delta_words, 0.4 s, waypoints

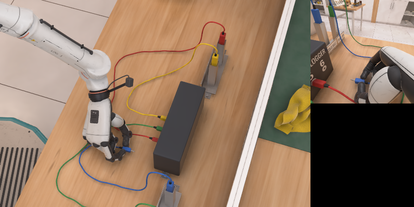R -129 1498 697, 46 87 -19, -39 1 -92, 0, tips 24 51 154, 26 79 157, 9 63 90, -14 59 80, -31 59 73. Base. Camera 2305, -2 86 50, 100 2 0

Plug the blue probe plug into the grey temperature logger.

R right 11 up 41 away 21 tipaway 0t501511495i502489494m500501499r499502499l501500500 B500500500
